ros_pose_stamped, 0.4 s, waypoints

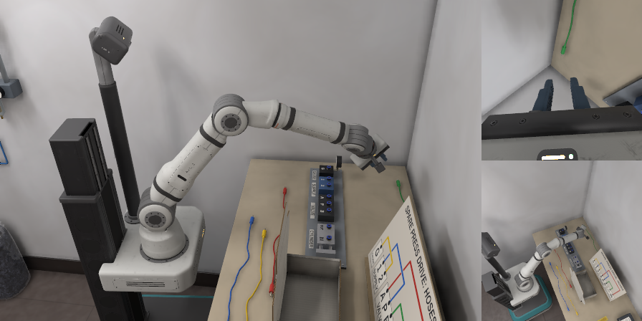R 777 177 152, 49 52 -70, -72 -21 -66, 27. Base. Camera 438 -1088 965, -8 84 -54, 100 7 -5
pose: {position: {x: 0.7767, y: 0.1775, z: 0.1518}, orientation: {x: -0.774, y: 0.500, z: -0.073, w: 0.381}}
gripper: {position: 0.0271}
base: {forward: 0.0000, left: 0.0000, turn_left: 0.000}

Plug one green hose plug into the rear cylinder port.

pose: {position: {x: 0.8222, y: 0.1878, z: 0.1078}, orientation: {x: -0.607, y: 0.691, z: 0.105, w: 0.378}}
